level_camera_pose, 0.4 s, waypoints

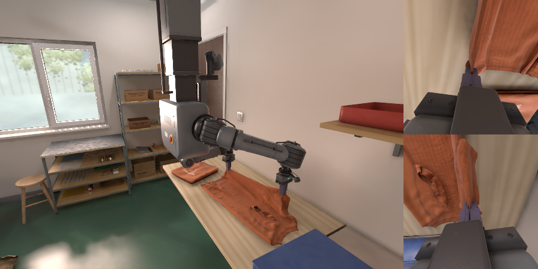R 472 661 1027, 0 100 0, 85 0 53, 6. L 204 703 1451, 0 100 0, -84 0 -54, 4. Base. Camera 1587, 0 27 96, 100 2 0
R618665507500600500585500553006 L551676613500600500416500446004 B500500500

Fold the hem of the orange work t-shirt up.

R618665507500600500585500553000 L551676613499600500416500446000
